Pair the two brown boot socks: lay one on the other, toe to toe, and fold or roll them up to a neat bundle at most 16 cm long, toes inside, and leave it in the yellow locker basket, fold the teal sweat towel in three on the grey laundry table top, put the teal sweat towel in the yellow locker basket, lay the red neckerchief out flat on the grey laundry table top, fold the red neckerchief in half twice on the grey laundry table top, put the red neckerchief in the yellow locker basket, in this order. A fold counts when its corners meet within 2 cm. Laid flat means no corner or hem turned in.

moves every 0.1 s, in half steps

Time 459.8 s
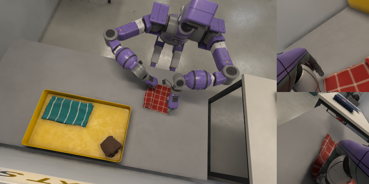C569 R549763363500600500598500483000t514540625i517554626m506545563r490543555e479716421 L577757322500600501504499600028t515482625i515423626m506457574r490460566e653697355

L520544495500534500500
L513544498501520502500
L504532500501508502500
L502522499
L500512500500500500500
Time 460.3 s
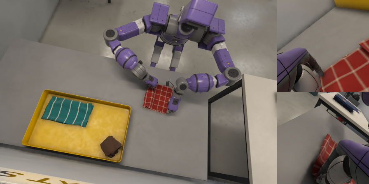C569 R549763363500600500598500483000t514540625i517554626m506545563r490543555e479716421 L580766321500600500522500598028t514483625i515423626m506457574r490460566e659701355

L500510500t501500500
Li501501500
hold
Lt501497500i501504500
Lt501495500i500505500
L500510500502500499500i500505500
Lt501495500i500505500
Lt500495500i500506500
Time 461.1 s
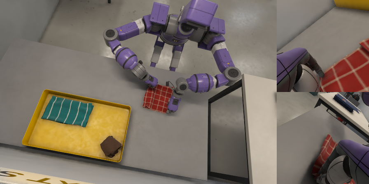C569 R549763363500600500598500483000t514540625i517554626m506545563r490543555e479716421 L580766321500600501522499598023t515480625i515427626m506457574r490460566e659702355

L501508502t500495500
Lt500494500i500506500
L502510499t500494500i500506500
Lt500494500i500507500
Lt500493499i500507499
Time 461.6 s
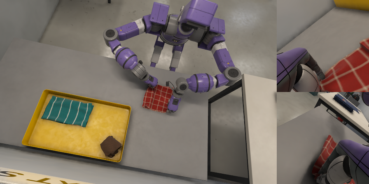C569 R549763363500600500598500483000t514540625i517554626m506545563r490543555e479716421 L580765321500600501522499598015t514475625i515434626m506457574r490460566e659702355

Lt501492499i501508499
hold
Li500505500
Lt500495500i500504500
L500508500t500495500i500504500
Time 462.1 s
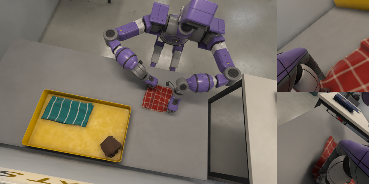C569 R549763363500600500598500483000t514540625i517554626m506545563r490543555e479716421 L580765321500600501522499598006t515470625i516441626m506457574r490460566e659702355

Lt500494500i501505500
Lt500493499i500505500
L502510499t501497499i501506500
Li501507499
Li501508498
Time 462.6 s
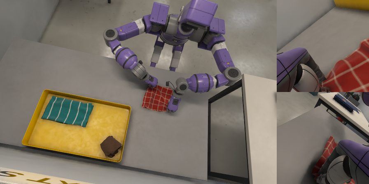C569 R549763363500600500598500483000t514540625i517554626m506545563r490543555e479716421 L580765321500600501522499598003t515469625i516446626m506457574r490460566e659702355

Lt500496499i500505499
Lt501487497i502512496m501500498r500500499
Lt502478493i504520491m501500497r500500497
Lt503473490i505524488m500500497
Lt503474490i505524488m500500497r500500497
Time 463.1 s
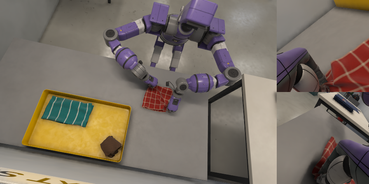C569 R549763363500600500598500483000t514540625i517554626m506545563r490543555e479716421 L580766321500600501522499598000t515465624i517450625m506457572r490460563e659702355

L501510502m500500497r500500497
Lm500500497
Lm500500497r500500497
Lm500500497
Lm500500497r500499497
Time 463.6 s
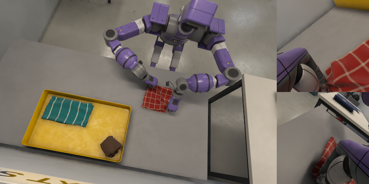C569 R549763363500600500598500483000t514540625i517554626m506545563r490543555e479716421 L580766321500600501522499598000t515465624i517451625m506457566r490460559e659702355

Lm500500497
L499498498500500500500r500499498
L498482501m500499498r500499499
L495462503r500499499
L484436504499502498500m500499499r500499499
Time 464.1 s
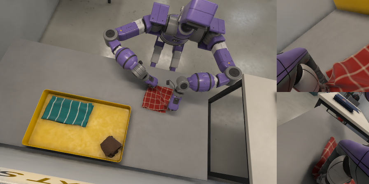C569 R549763363500600500598500483000t514540625i517554626m506545563r490543555e479716421 L579760322500600501522499597000t515465624i517450625m506456563r490458556e659700355

R500502500 L474418506499506498500m500499499e483454502
L466412508500508500500e479450502
L462414508500510500500e473452505
L464428509500510500500
L471444508500506500500
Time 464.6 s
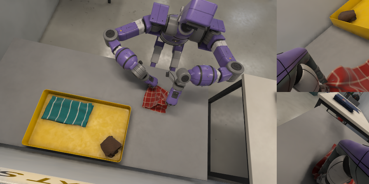C569 R549763363500600500598500483000t514540625i517554626m506545563r490543555e479717421 L570739324500600500530500595000t515465624i517450625m506455562r490457556e654689356

L484470504500504500500
hold
L500500500
hold
hold
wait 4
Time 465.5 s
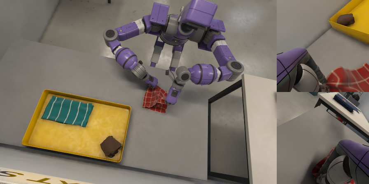C569 R549763363500600500598500483000t514540625i517554626m506545563r490543555e479717421 L569737324500600500531500595000t515465624i517450625m506455562r490457556e652687356

L504518494500502500500
L507540487500506500500
L511560481500508500500
L513572478501510502500
L513576478501510502500e516538496
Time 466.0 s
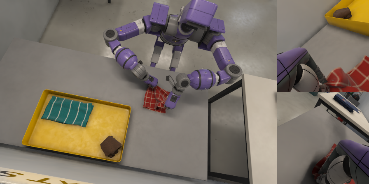C569 R549763363500600500598500483000t514540625i517554626m506545563r490543555e479717421 L571750320500600501537499593000t515465624i517450625m506455562r490457556e655694355

L511576481498510501500
L506564486498508501500t503475490
L505556488
L503538492500502500500
L501528497
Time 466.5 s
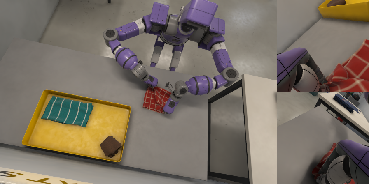C569 R549763363500600500598500483000t514540625i517554626m506545563r490543555e479716421 L573764317500600500542499591000t515465624i517450625m506455562r490457556e656703355

L500512500
L500504500
L500502500
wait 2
Lt502485494i503513494m500501503r500501502
Lt501503499i500492500m500502507r500502506
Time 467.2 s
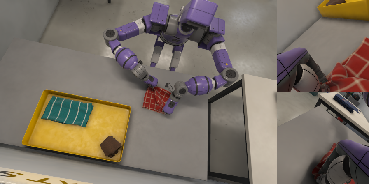C569 R549763363500600500598500483000t514540625i517554626m506545563r490543555e479716421 L573765317500600500541500591000t516464624i522450625m506456564r490458557e656703355

Lt499516500i496478501m500500508r500501507
Lt499519501i494474500m500499507r500500507
Lt499516501i495479499m500500506r500501505
Lt500506500i497486498m500500502
Lt500501500i498495499m500501502
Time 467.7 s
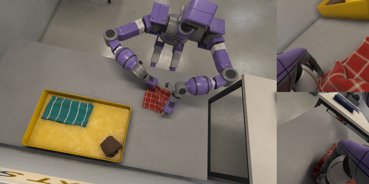C569 R549763363500600500598500483000t514540625i517554626m506545563r490543555e479716421 L573765317500600500542500591029t515482624i514421624m506456573r490460566e656704355

Li500501501
L500502500i501504501
L500504500
L500506500t500498500i501501500
Lt501494500i501505500m500500499r500500499
L500506500t501490499i501508499m500500497r500500497
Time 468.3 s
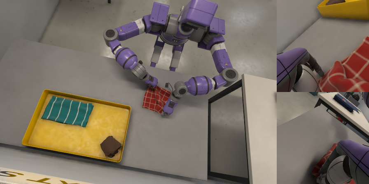C569 R549763363500600500598500483000t514540625i517554626m506545563r490543555e479716421 L573766317500600500542500591025t515481624i515425625m506457574r490460566e656704355

hold
Lm500500497r500500497
Lt500497500i500501500m500500497r500500497
Lt500499500i500499500m500500497r500499498
hold
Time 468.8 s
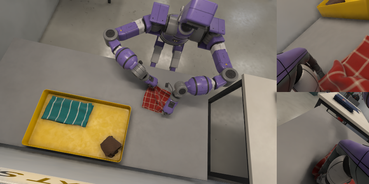C569 R549763363500600500598500483000t514540625i517554626m506545563r490543555e479716421 L573766317500600500542500591016t515474624i516431624m506457569r490459561e656704355

Lm500499500r500499501
Lt500500501m500500502r500500502
Li500499501
Lt500501501i499499501m500500502r500500502
Lm500500502
Lt499500500
Lt500499500i500501500r500501501
L500496500t500499500m500500501
L500482500t500503500i500498500r500500501
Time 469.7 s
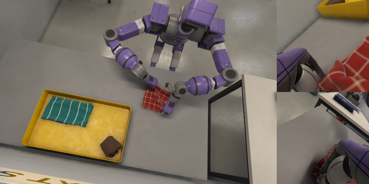C569 R549763363500600500598500483000t514540625i517554626m506545563r490543555e479716421 L572765317500600501542499591016t515474624i515429625m506457572r490460564e656704355

L501464497498506501500t500509500i500494500m500500502r500500501
L500444496498520501500t500511500i500492500r500500502
L499438494500536500500r500500501
L500450491500546500500
L500468491500550500500e518490504
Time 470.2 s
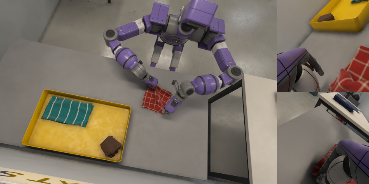C569 R549763363500600500598500483000t514540625i517554626m506545563r490543555e479716421 L572752316500600500565500576031t515485624i515421625m506457574r490460566e660699356

L500478491500552500500e513496503
L498482492500548500500e505500502
L498488492500536500500
L499492494500524500500
hold
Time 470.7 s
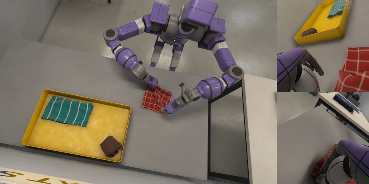C569 R549764363500600500598500483000t514540625i517554626m506545563r490543555e479716421 L572748314500600500586500550031t515485624i515421625m506457574r490460566e661699356

L500498500
hold
hold
R500498500t503526489i504475488 L504500500t500498500
R500496500t502511495i501489495m500499504r500499503 L508498498t500494500i500505500
R500496500t501488500i499511500m500500507r500499505 L510496497t500498500i500502500
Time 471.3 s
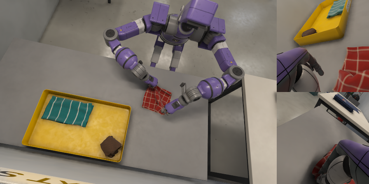C569 R549763363500600500598500483000t514540625i516554626m506544563r490543556e479716421 L573748314500600500586500550029t515483624i515422625m506457574r490460566e662699356

R500496500t501475500i499522500m500499510r500496508 L510494497t500495500i500504500
R500494500t501473500i499523500r500498507 L511494499t500501500i500499500
R500494500t500484499i499517499m500499504r500499505 L511496499
R500494500i499506499m500500502r500501503 L508496498i500499500
R500494500 L508496498
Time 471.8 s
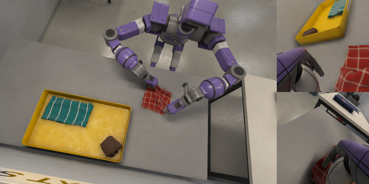C569 R549762363500600500599500483031t515515624i515578625m506543574r490540566e479715421 L576747314500600500586500550027t515482625i515423625m506457574r490460566e664699357

R500494500t500501500 L508494498
R500492500500502500500 L511494499
R501476497500508500500 L519494497500496500500
R503458492500518500500 L527494495500492500500
R511444481500534500500 L546490493501488502500
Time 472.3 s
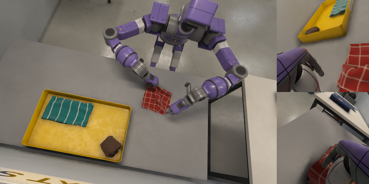C569 R549756362500600500597500476030t515516624i515578625m506543574r490540566e479713421 L580745313500600500585500553027t515483625i515424625m506457574r490460566e668698358

R520440469500548500500 L563488491500484500500
R532454457500554500500 L571488493500484500500e554488522
R536472448500556500500 L571490493500486500500
R537486445500556500500 L569492494500488500500
R539490444499558498500e531484446 L568492492502490499500
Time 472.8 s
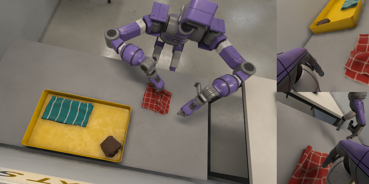C569 R557746351500600500575501434030t515516624i515578625m506544574r490540566e482709413 L597742311500600499577501564027t515483625i515424625m506457574r490460566e681697363

R541492443499558498500e535484444 L569492494502490499500
R540494446500558500500e542486441 L564492494500488500500
R540498446498558501500 L558492495500488500500
R540504446498560501500 L554496495500490500500
R539508449500558500500 L546498497500492500500
